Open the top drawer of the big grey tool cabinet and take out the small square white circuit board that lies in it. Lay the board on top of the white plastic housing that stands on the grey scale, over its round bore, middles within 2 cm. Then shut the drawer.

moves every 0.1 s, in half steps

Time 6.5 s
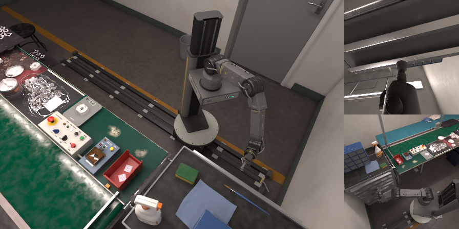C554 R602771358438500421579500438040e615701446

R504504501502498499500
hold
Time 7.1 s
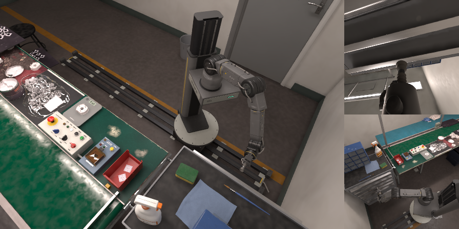C554 R601771356439500421579500439040e614701445

R454494441
R454496439
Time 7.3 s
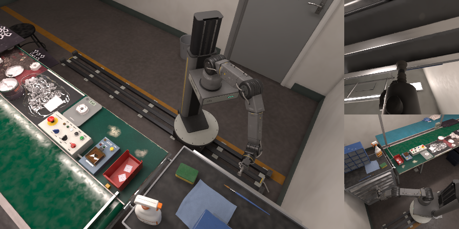C554 R595770350439500421579500439040e611704443

R454500439500498500500
R457500442500498500460
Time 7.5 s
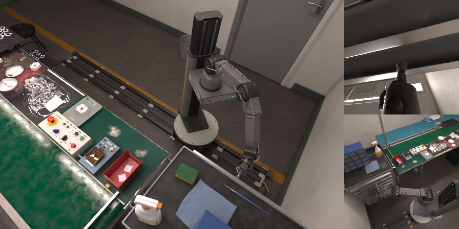C554 R590770343439500421579500439040e607707441

R465500455
R473500469
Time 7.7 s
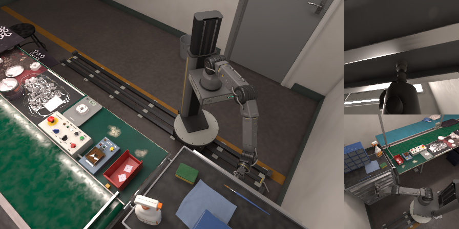C554 R586770337439500421579500439040e605710439

R483500478
R489500485
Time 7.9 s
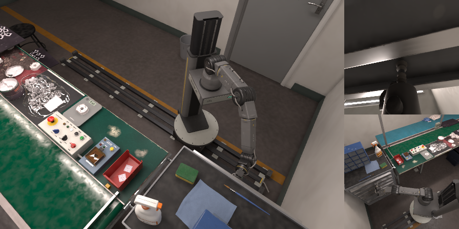C554 R584770335439500421579500439000e603712439

R495500491
hold
